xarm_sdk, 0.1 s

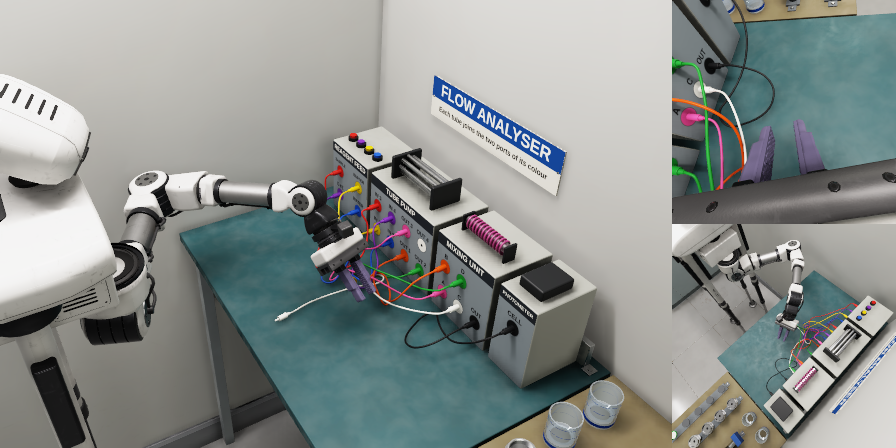R 708 -83 113, 21 -67 -71, -95 -30 0, 23. Base. Camera 150 -954 1028, 40 71 -58, 87 -49 0
arm.set_servo_cartesian([707.5, -82.5, 113.5, -179.8, -44.7, -72.5])
arm.set_gripper_position(180)
base.move(0.0, 0.0, 0.0)

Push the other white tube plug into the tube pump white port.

arm.set_servo_cartesian([691.7, -57.9, 108.5, -179.8, -44.7, -90.5])
arm.set_gripper_position(203)
base.move(0.2, 0.0, 0.0)
